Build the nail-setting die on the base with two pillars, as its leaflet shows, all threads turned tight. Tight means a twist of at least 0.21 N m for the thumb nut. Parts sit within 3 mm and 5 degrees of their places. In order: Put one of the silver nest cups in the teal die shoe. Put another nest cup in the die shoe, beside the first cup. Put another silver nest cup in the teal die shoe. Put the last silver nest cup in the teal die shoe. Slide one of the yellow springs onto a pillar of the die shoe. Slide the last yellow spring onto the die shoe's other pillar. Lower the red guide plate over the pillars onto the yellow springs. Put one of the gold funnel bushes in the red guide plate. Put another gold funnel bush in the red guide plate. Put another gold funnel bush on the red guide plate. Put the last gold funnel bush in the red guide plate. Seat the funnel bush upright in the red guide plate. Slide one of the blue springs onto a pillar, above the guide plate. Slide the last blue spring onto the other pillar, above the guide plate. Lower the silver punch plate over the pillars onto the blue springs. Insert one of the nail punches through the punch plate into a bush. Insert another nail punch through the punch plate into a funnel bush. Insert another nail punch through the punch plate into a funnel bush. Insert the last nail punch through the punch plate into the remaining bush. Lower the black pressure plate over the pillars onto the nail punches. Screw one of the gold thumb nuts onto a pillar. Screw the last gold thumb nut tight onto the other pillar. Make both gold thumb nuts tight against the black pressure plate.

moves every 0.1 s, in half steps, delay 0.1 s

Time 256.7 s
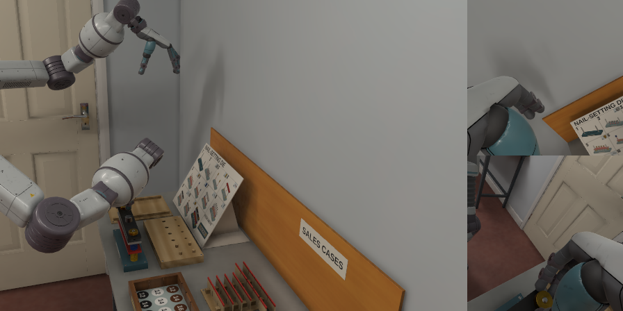C520 R407690628499600500421500562023t521533653i534577655m509577655e389650515 L429578703500600499411499455119t522514652i530370654m506370654e320590727

R502500499500504500500t501514497i499495498m499493497
R500500500500520500500t502524493i498490496m499488495
R500500500500542500500t502524492i498489496m499488495
R500500500500570500500m499488495
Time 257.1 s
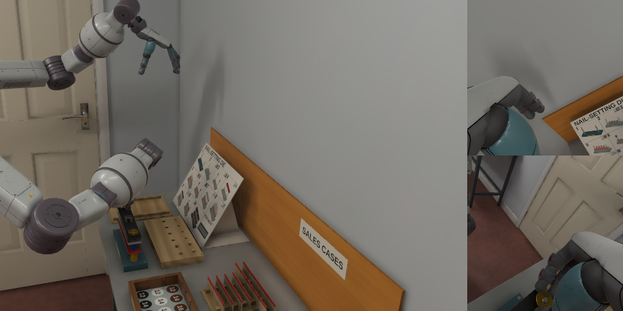C520 R407690628499600499427500568020t520536653i534575654m509577654e389650514 L429578703500600499411499455119t522514652i530370654m506370654e320590727

R500500500502590499500t504526492i498488496m499486495
R500500500502600499500t505530490i498486495m499484493e451528432
R501500502502600499500t506533489i498485495m499482493
R501500502502600499500t507532488m499482492
